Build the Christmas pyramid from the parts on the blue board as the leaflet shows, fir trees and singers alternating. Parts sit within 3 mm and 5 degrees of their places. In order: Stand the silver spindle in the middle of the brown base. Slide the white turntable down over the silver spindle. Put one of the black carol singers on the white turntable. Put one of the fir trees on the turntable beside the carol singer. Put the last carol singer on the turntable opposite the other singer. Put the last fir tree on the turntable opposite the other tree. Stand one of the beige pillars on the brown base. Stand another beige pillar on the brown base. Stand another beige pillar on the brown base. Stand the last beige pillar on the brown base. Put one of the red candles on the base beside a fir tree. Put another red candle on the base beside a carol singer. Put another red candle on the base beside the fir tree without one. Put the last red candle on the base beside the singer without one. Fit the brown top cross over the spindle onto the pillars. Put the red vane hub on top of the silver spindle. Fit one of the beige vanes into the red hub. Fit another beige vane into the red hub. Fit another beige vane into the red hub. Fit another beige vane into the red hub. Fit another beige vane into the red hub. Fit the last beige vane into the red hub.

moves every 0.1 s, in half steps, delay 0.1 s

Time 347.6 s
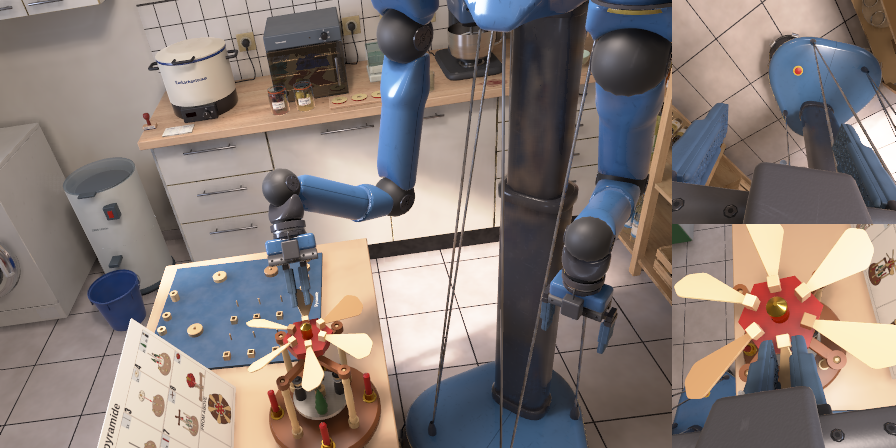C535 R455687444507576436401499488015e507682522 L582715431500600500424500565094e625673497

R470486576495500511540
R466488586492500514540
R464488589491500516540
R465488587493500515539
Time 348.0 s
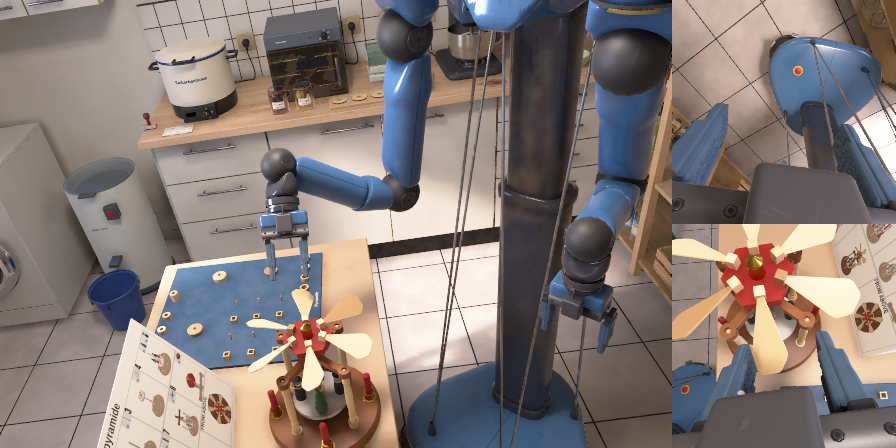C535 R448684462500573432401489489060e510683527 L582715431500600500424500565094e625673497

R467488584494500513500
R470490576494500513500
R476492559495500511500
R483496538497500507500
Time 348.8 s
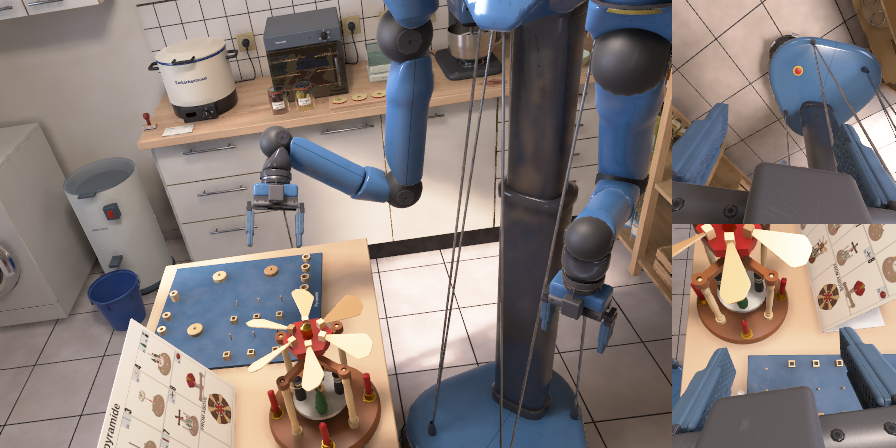C535 R439681483491568427403476490094e512683531 L582715431500600500424500565094e625673497

hold
R500500500
hold
hold
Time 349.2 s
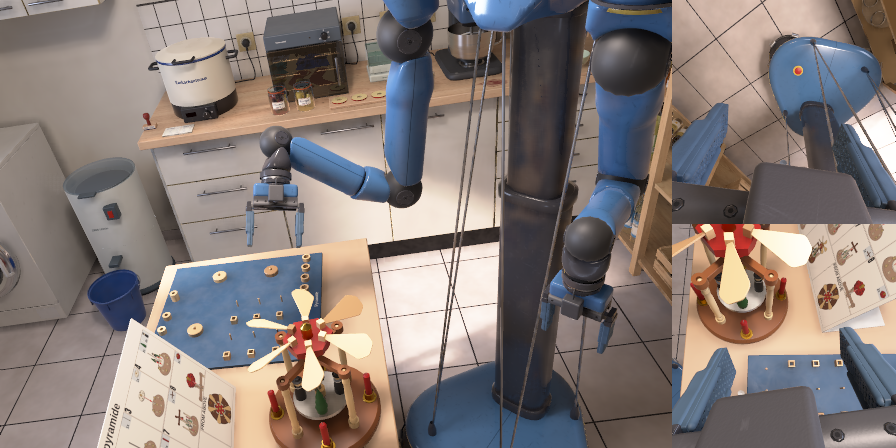C535 R439681483491568427403476490094e512683531 L582715431500600500424500565094e625673497

hold
hold
hold
hold
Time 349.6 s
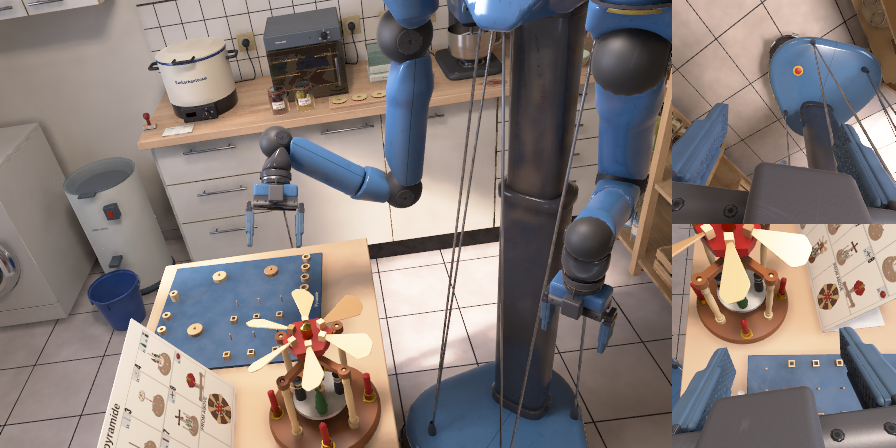C535 R439681483491568427403476490094e512683531 L582715431500600500424500565094e625673497

done
